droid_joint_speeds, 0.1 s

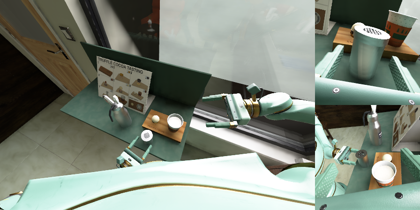R joints 61 94 -93 128 -28 42 -120, 296 -230 300, 22 92 -34, 97 -23 1, 110. L joints 8 36 -85 90 -95 -59 -28, 268 54 52, 78 -63 -4, -63 -78 2, 80. Torso joints 494. Base. Head -6 55. Camera 97 -8 661, 57 -6 -82, -10 -99 0

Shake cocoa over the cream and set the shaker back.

[0.00, 0.00, 0.00, 0.00, 0.00, 0.00, -0.01, 0.00, -0.33, 0.46, 0.04, 0.73, 0.13, -0.10, -0.39, 0.28, 0.000, 0.000, 0.000, 0.00, 0.00, 0.00]
